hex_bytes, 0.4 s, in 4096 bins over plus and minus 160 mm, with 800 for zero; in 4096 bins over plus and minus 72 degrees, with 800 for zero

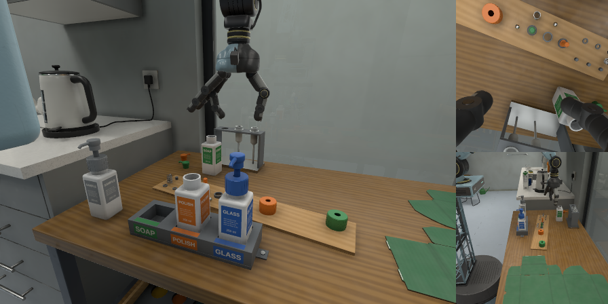R 26 99 642, -1 100 0, -98 -1 19, 82, tips 0 -60 176, 30 125 157, 0 45 175, -30 125 157. Base. Camera 339, 0 32 95, 100 0 0

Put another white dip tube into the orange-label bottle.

43F71291A806802697A5C8008867C180080080080077B77A800800800800800800
